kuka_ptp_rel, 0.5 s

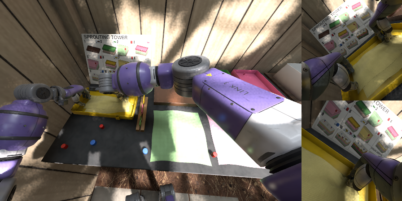R joints 107 2 -102 72 45 -78 100, 589 65 27, 0 0 -100, 95 -31 0, 2, tips 15 30 124, 21 45 124, 5 47 125, -12 47 122. L joints 54 37 -15 93 48 -67 -10, 590 267 42, 9 -2 -100, -91 40 -9, 32, tips 15 -23 124, 21 -69 125, 4 -71 125, -13 -71 122. Torso joints 407. Base. Camera 168 -16 482, 61 -13 -78, -21 -98 0

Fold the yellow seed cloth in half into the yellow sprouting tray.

R: GRIP(0.1)
L: PTP_REL {A1 0.69, A2 -0.51, A3 -0.30, A4 0.19, A5 -3.49, A6 -3.02, A7 5.78}
L: GRIP(31.9)
L: SET_thumb({thumb_x 0.0, thumb_y 0.9, thumb_z -0.2})
L: SET_index({index_x 0.0, index_y -2.0, index_z 0.0})
